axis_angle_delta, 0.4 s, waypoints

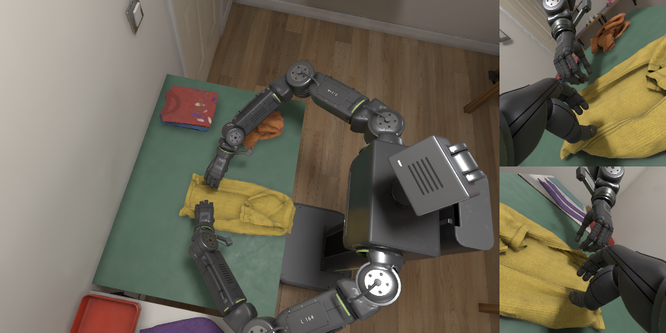R 533 -61 68, 6 23 -97, 26 94 24, 26, tips 13 20 104, 18 58 105, 4 59 105, -10 59 102, -23 61 91. L 537 60 68, 6 -23 -97, -25 94 -23, 26, tips 13 -20 104, 18 -59 105, 3 -59 106, -11 -59 102, -23 -61 92. Base. Camera 422 274 1155, 1 -36 -93, -98 -19 7

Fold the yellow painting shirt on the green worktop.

right position: -5.7 -0.3 -0.3; rotation: -0.44 0.13 0.89 6.5; gripper: 2.6; thumb: 0.0 0.0 0.0; index: 0.0 0.1 -0.1; middle: 0.0 0.1 0.0; ring: 0.0 0.0 0.1; little: 0.0 -0.1 0.0
left position: -6.0 0.6 -0.5; rotation: 0.49 0.11 -0.87 6.3; gripper: 2.6; thumb: 0.0 0.0 0.0; index: 0.0 -0.1 0.0; middle: 0.0 0.0 0.0; ring: 0.0 0.0 0.0; little: 0.0 0.0 0.0
base: 0.0 0.0 0.0
